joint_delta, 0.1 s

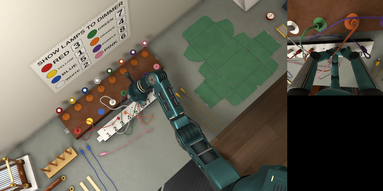R joints 39 41 61 41 -88 117, 544 -266 844, 0 9 -100, -86 -50 -5, 2, tips 0 -9 152, 8 5 153, -8 5 153. Torso joints 649. Base. Camera 352 89 2211, 13 -27 -96, -91 -41 0

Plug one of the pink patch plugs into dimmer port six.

R500500498501501500498t500501499i496498497m504497497 B500500500
